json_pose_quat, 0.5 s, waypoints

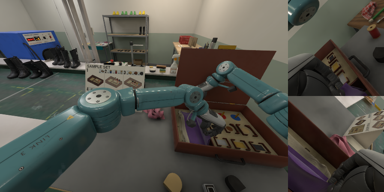R 593 -306 108, -2 -11 -99, 17 98 -11, 0, tips 16 45 122, 21 57 125, 4 61 124. L 396 -276 109, -2 -11 -99, 16 98 -11, 0, tips 16 -43 122, 20 -57 125, 4 -57 125. Base. Head 0 37. Camera 162 0 489, 80 0 -60, 0 -100 0
{"right": {"position": [0.593, -0.306, 0.108], "rotation": [0.005, -0.087, -0.995, 0.056], "gripper": 0.000, "thumb": [0.016, 0.045, 0.122], "index": [0.021, 0.057, 0.125], "middle": [0.004, 0.061, 0.124]}, "left": {"position": [0.396, -0.276, 0.109], "rotation": [0.007, -0.080, -0.995, 0.056], "gripper": 0.000, "thumb": [0.016, -0.043, 0.122], "index": [0.020, -0.057, 0.125], "middle": [0.004, -0.057, 0.125]}, "base": [0.000, 0.000, 0.000], "head": [0.001, 0.649]}

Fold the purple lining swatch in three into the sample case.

{"right": {"position": [0.595, -0.295, 0.100], "rotation": [0.003, -0.087, -0.996, 0.026], "thumb": [0.017, 0.051, 0.120], "index": [0.021, 0.049, 0.122], "middle": [0.004, 0.062, 0.124]}, "left": {"position": [0.397, -0.265, 0.101], "rotation": [0.004, -0.080, -0.997, 0.023], "thumb": [0.016, -0.050, 0.120], "index": [0.020, -0.049, 0.122], "middle": [0.005, -0.054, 0.124]}, "head": [0.003, 0.648]}
